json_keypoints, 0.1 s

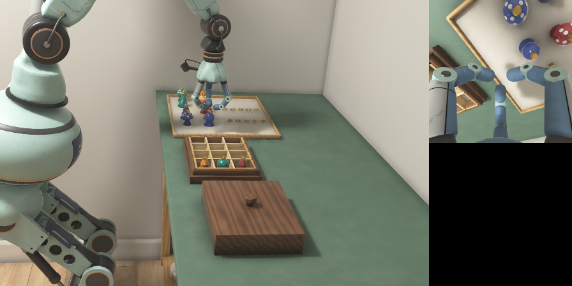R 425 78 82, 0 -1 -100, 87 50 0, 21, tips 0 -18 132, 16 9 133, -16 9 133. Base. Camera 186 -1569 660, 14 91 -38, 99 -13 7
{"arm": {"points": [424.6, 78.4, 202.1, 407.2, 67.5, 82.1, 442.4, 87.8, 82.0], "thumb": [0.0, -18.0, 132.3], "index": [15.9, 9.2, 132.8], "middle": [-16.0, 9.2, 132.7]}, "base": [0.0, 0.0, 0.000]}

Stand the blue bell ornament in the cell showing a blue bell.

{"arm": {"points": [431.2, 120.4, 198.4, 413.6, 110.3, 78.4, 449.1, 130.8, 78.5], "thumb": [0.0, -17.9, 132.3], "index": [16.2, 9.3, 132.9], "middle": [-16.3, 9.2, 132.8]}, "base": [-0.3, 0.0, 0.000]}
